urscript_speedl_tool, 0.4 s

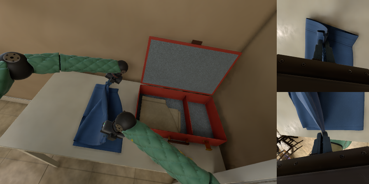R -89 666 249, -46 89 6, 88 46 -10, 3. L -140 714 657, -46 89 6, 88 46 -10, 5. Base. Camera 799, 9 76 64, 99 -12 0

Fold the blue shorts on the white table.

speedl(in_tool([0.000, 0.126, 0.082, 0.18, -0.01, 0.00]), a=5) # right
rq_move(241) # right
speedl(in_tool([0.001, 0.067, 0.041, 0.19, 0.01, 0.01]), a=5) # left
rq_move(255) # left
set_base([0.000, 0.000, 0.000])
